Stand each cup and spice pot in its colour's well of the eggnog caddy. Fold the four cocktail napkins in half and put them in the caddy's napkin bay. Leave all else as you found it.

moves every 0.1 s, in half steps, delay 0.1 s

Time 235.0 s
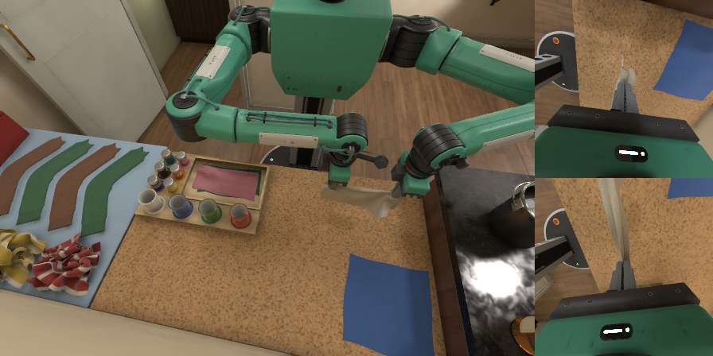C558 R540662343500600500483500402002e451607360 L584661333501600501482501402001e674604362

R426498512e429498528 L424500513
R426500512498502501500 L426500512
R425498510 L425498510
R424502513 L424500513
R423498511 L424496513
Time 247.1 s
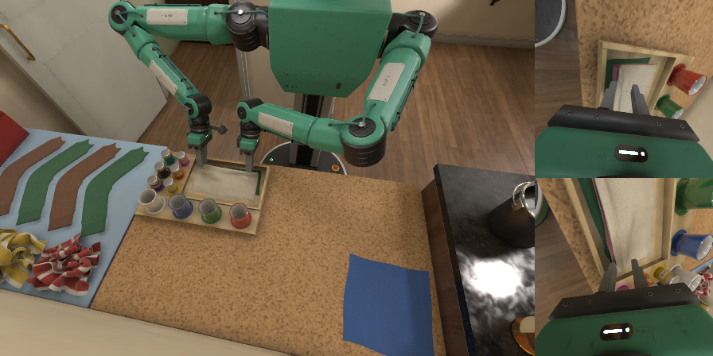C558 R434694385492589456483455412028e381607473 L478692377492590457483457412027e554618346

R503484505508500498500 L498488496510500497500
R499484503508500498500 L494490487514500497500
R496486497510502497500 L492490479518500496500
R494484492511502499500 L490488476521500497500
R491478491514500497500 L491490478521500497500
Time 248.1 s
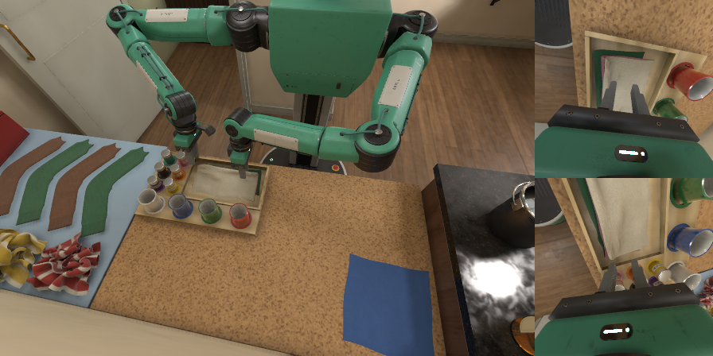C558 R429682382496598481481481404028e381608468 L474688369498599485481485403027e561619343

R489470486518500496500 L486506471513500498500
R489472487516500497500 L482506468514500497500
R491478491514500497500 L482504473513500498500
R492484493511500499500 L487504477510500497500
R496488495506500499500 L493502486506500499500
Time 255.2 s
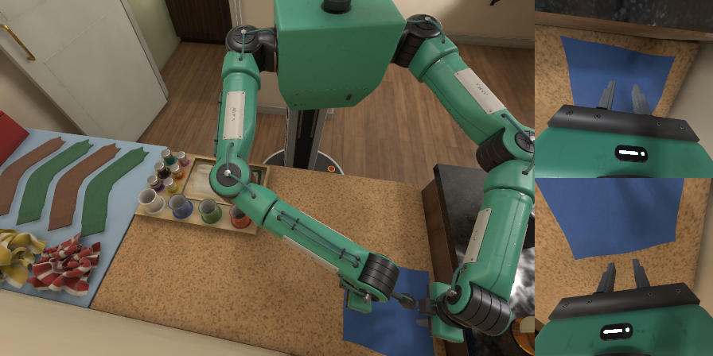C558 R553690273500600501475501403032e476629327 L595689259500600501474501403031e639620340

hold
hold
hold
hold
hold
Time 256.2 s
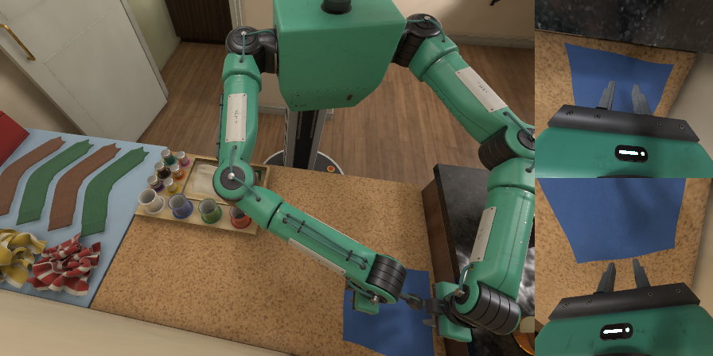C558 R554690273500600501476501403032e477629326 L597689259501600501476501403031e640621340

R504518500 L504518503
R504526500 L504526503
R504530500 L505532502
R506534499 L505534502
R506532499498500501500 L506532499
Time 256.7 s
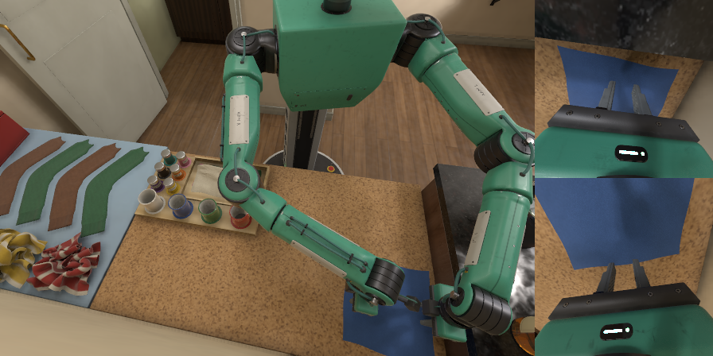C558 R556697272500600501476501403032e480633327 L598696259501600501476501403031e639624341

R507526501 L504528500498500501500
R504520500 L504522503
R501514502 L504512503
R499508503 L501506502
L499502503
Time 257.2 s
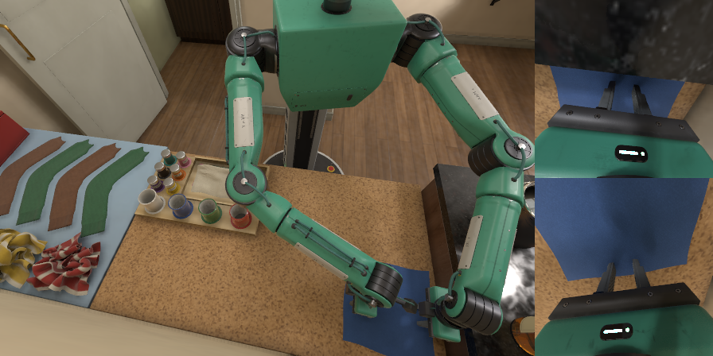C558 R557704272499600500476500403032e483636328 L600704258500600501475501403031e639628341

hold
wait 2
R498500501 L499500503
R498504501 L499502503
R499506503 L499504503
L499506503
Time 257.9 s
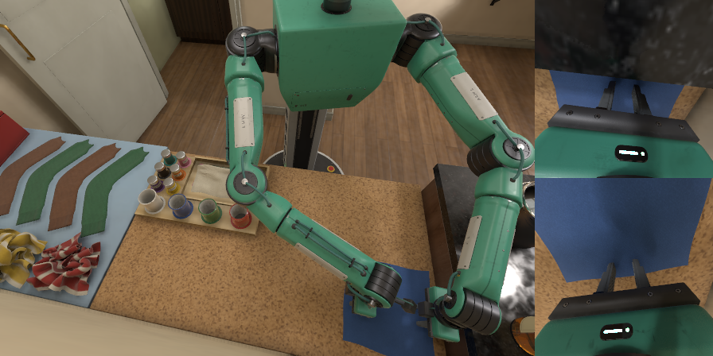C558 R557705272500600500476500403032e484637328 L600704258500600500475500403031e638628341

hold
hold
hold
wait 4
R499506503500500500494 L499504503500500500494
hold
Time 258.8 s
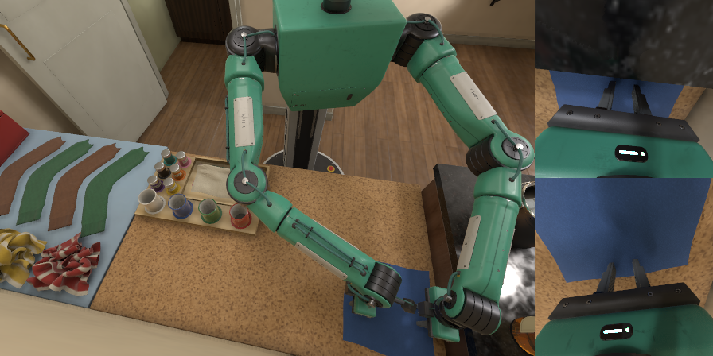C558 R557705272499600500476500403032e484637328 L600704258500600500475500403031e638628341

R499504503
L499506503
R499504503500500500494 L499506503500500500494
L499504503
R499506503500500500497
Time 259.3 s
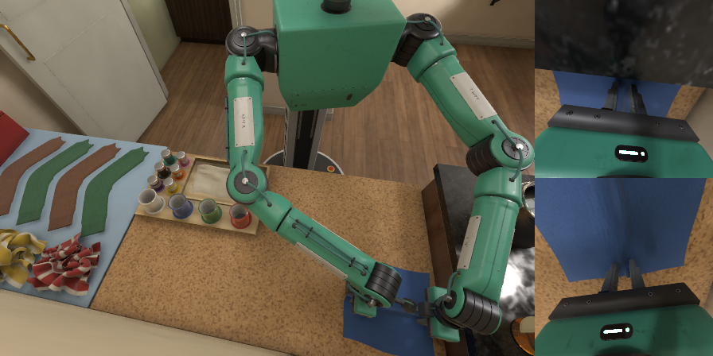C558 R557705272499600500476500403021e484637328 L600704258500600500475500403020e638628341

hold
R499504503500500500496 L499506503500500500494
hold
R499506503500500500497 L499504503500500500497
hold
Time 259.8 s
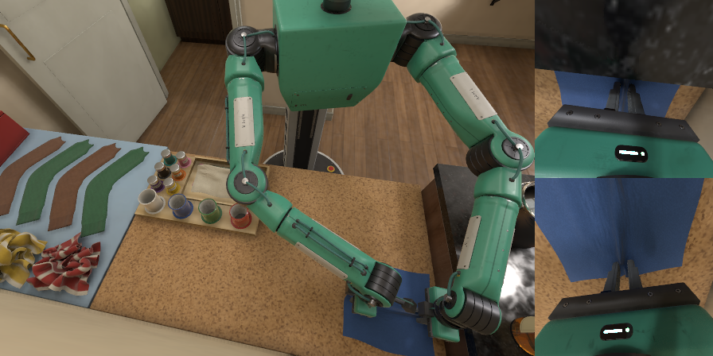C558 R557705272499600500476500403012e484637328 L600704258500600500475500403012e638628341

R499504503500500500494 L500506504500500500494
R499504503500500500494 L500506504502500499494
R498506501500500500495 L500506504502500499495
L500504504
hold
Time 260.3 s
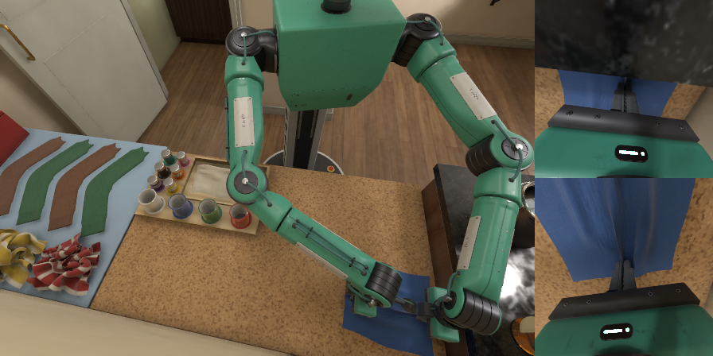C558 R558705272499600500476500403002e484637328 L600704258500600500475500403002e638628341

R498504501 L500506504
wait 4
R497500504 L500500504
R497492504 L500494504
R497478504 L500480504
R495464504 L498464505
R495450507 L496450506
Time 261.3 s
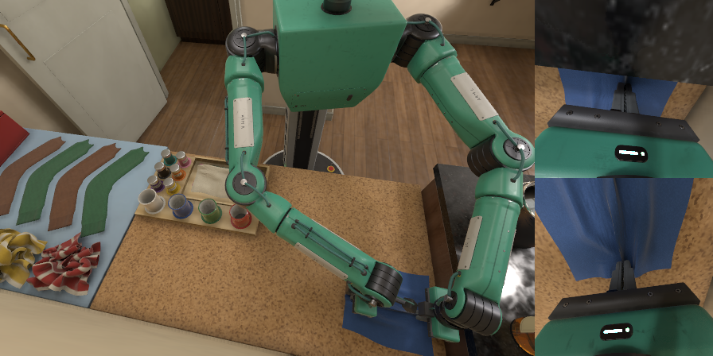C558 R557703272499600500476500403002e483636328 L600703258500600501475501403002e639628341

R495444509 L496442506
R496440506 L496438506
R496438506 L496438506
R495436507 L496438506
R495436507e493466495 L496436506
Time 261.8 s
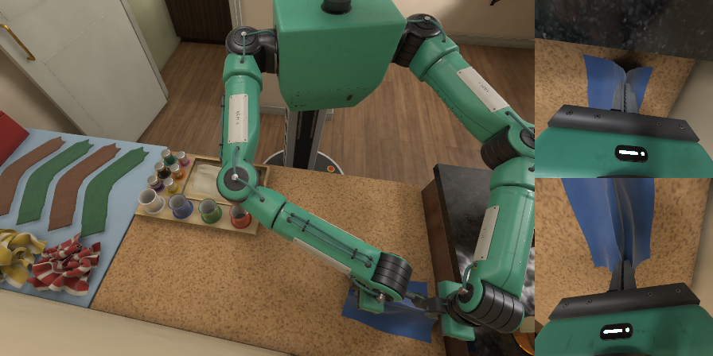C558 R557688273499600500476499403002e479630326 L599688260500600501475501403002e643620341

R495438507 L495436507
R495438507 L496438506
R495440509 L496440506
R495442507499500498500 L496442506
R496450506 L496450506
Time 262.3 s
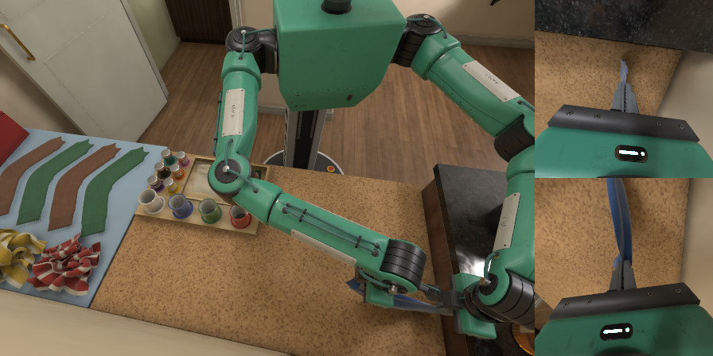C558 R556671274499600500476499403002e477621325 L598671261500600501475501403002e645612341

R495460504 L498460505
R498474505 L500472504
R497484504 L499482503
hold
R499496503
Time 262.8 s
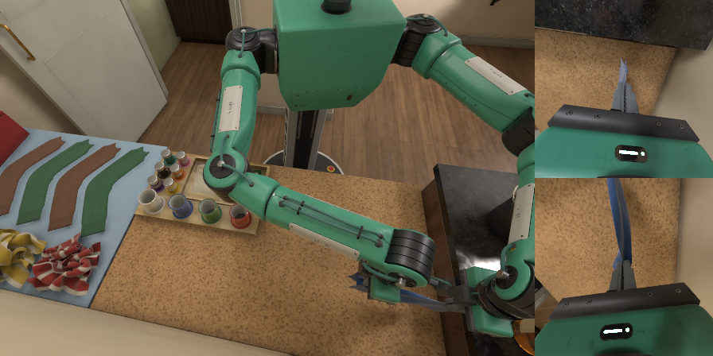C558 R555662275500600499476499403002e475617324 L598662261500600501475501403002e645607342

R499498503
hold
hold
hold
hold
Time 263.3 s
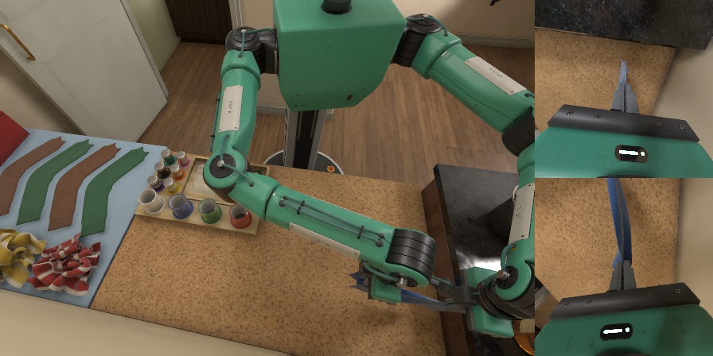C558 R555662275500600499476499403002e475617324 L597662261500600501475501403002e645607342

B496501491
B490502475
R495496504500500500500 B483504458
L495492507 B478505446
B475506440
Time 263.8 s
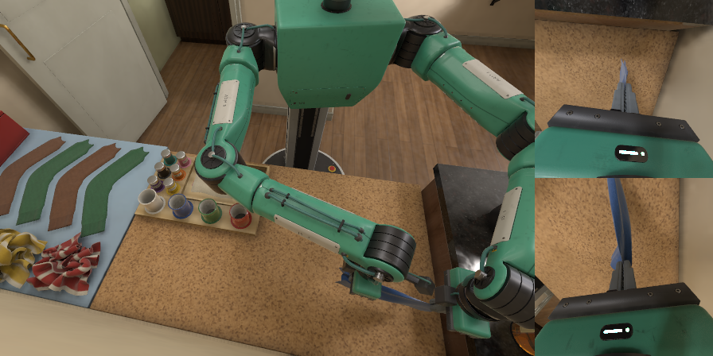C558 R544662278500600500469500405002e468617333 L585662262500600501468501405002e638607339

B476506442
R501500502 B481505452
B487503467
B494501485
hold
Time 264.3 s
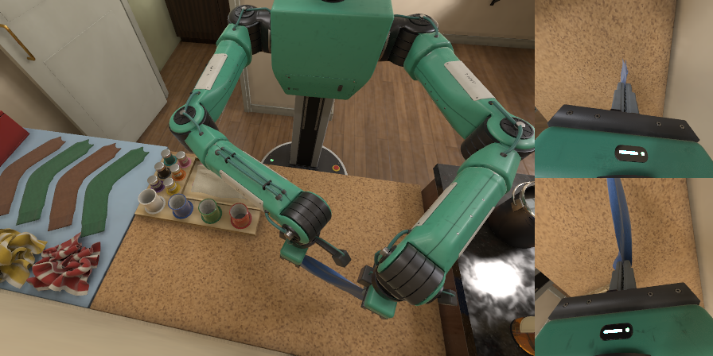C558 R514661293500600499451499413002e450617361 L551661269501600501451501413002e618607334

hold
hold
hold
hold
R499498503
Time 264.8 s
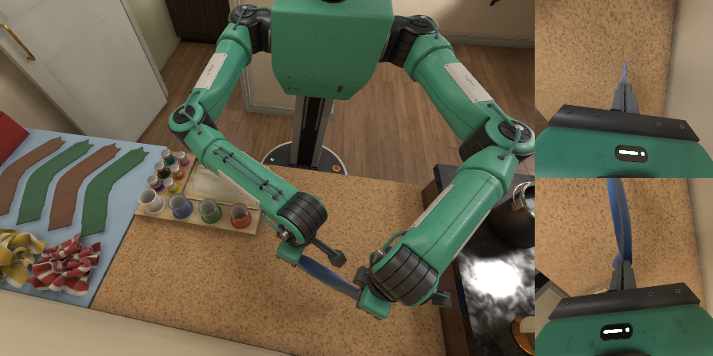C558 R513662293500600500451500413002e449617362 L550662269500600501450501413002e618607333

hold
hold
hold
hold
hold
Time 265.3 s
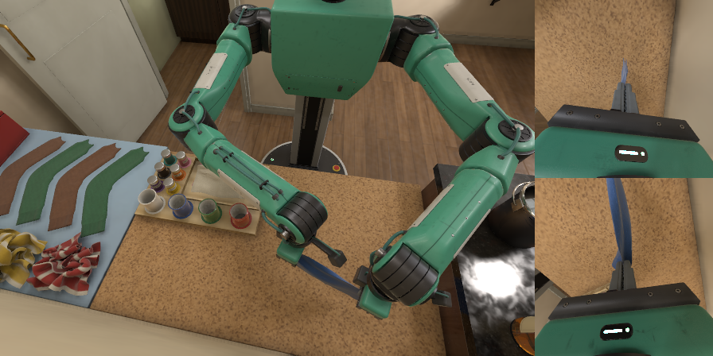C558 R513662293500600500451500413002e449617362 L550662269500600501450501413002e618607333

hold
hold
hold
hold
hold
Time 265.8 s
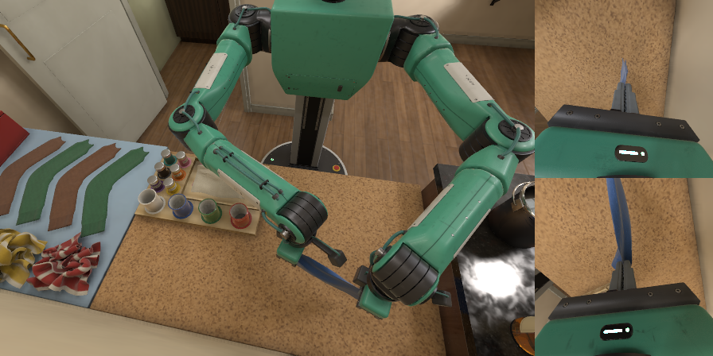C558 R513662293500600500451500413002e449617362 L550662269500600501450501413002e618607333

hold
R498498510 L500498509
R497498517500498500500 L498498519500498500500
R493498528500494500500 L498498532500496500500
R490498538500492500500 L496496546500494500500
